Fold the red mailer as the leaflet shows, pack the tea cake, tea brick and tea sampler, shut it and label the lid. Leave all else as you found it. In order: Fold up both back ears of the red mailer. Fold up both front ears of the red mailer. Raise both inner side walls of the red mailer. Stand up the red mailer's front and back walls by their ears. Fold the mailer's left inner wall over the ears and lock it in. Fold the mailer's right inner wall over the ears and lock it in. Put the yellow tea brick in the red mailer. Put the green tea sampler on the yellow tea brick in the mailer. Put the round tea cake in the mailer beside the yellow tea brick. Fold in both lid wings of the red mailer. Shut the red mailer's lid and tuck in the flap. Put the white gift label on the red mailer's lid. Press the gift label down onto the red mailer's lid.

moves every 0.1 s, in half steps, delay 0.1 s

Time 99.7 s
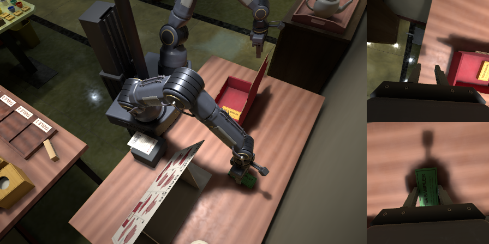C556 R550733337511599492441500419049e496614356 L585697482516599493460500408036e516591502

R467424543500498500500
R449424566500496500500
R434444584500496500500
R427460594500496500500
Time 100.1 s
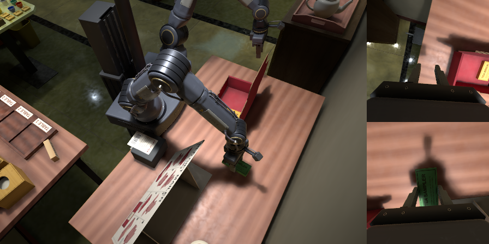C556 R542720348512599492442500418049e487604362 L585697482516599493460500408036e516591502

R426468597500494500500
R426470597
R430470599501496502500
R448472606501494502500
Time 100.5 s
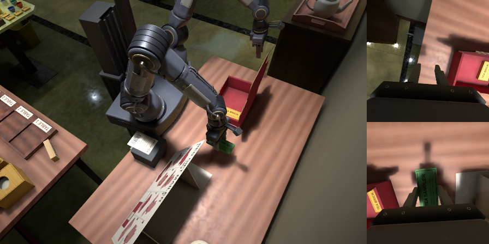C556 R527713369512599492445500416049e475593372 L585697482516599493460500408036e516591502

R473476610
R510482613500496500500
R541490609500494500500
R565494606501494502500
